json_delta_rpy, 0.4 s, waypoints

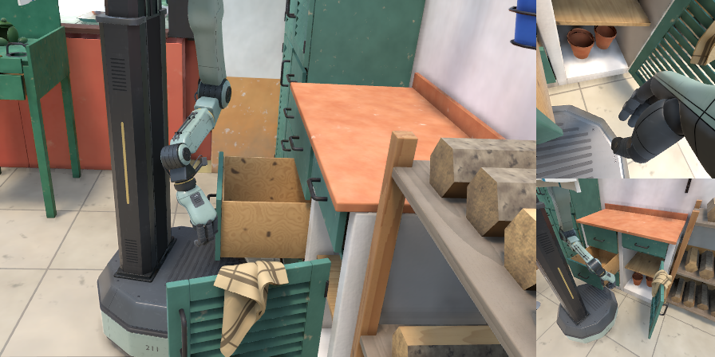R 137 -178 523, -15 27 -95, 78 -56 -28, 30, tips 20 32 149, 27 81 150, 5 81 150, -16 81 145. Camera 491 -1438 1364, -11 89 -44, 99 15 6

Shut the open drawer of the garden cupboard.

{"arm": {"position": {"x": -54.0, "y": 116.9, "z": 14.3}, "rotation": {"roll": 23.8, "pitch": 5.8, "yaw": -14.0}, "thumb": {"thumb_x": 0.0, "thumb_y": -0.4, "thumb_z": -0.2}, "index": {"index_x": -0.2, "index_y": 0.8, "index_z": 0.2}, "middle": {"middle_x": 0.1, "middle_y": 0.1, "middle_z": -0.5}, "ring": {"ring_x": -0.6, "ring_y": 0.3, "ring_z": -0.4}}}
